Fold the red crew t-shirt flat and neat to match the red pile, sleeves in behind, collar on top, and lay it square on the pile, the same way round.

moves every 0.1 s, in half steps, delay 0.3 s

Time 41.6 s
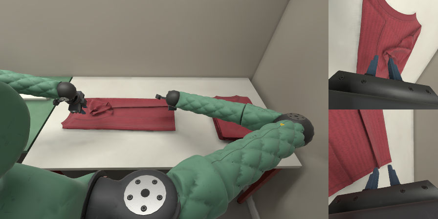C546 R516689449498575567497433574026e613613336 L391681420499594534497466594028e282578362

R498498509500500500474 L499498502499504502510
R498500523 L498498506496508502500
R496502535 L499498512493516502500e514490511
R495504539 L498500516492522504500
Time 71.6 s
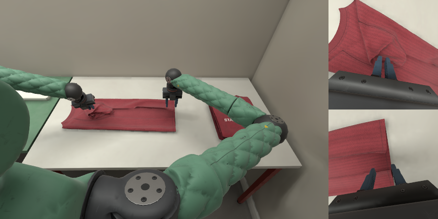C546 R516687438500600500600500503044e604626346 L396689432506591542598486516009e289578369

L501522508513526510500
L501522506511526508500
L500526500507518508500
L498528496504512505500
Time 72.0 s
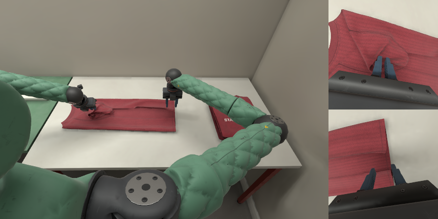C546 R516687438500600500600500503044e604626346 L396693434508588548600493496009e288584369

L496526492502508504500e507524508
L493520490500506503500e496534499
L491512478e483542490
L490506470e486534489
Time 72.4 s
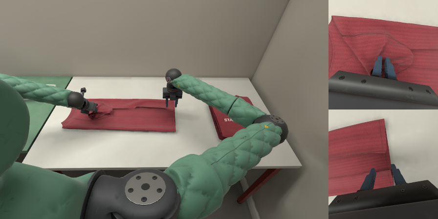C546 R517687438500600500600500503044e604626346 L397700435510586550598499482009e289587370

L488502463
R500498497 L489502459
L487498458
L487498458
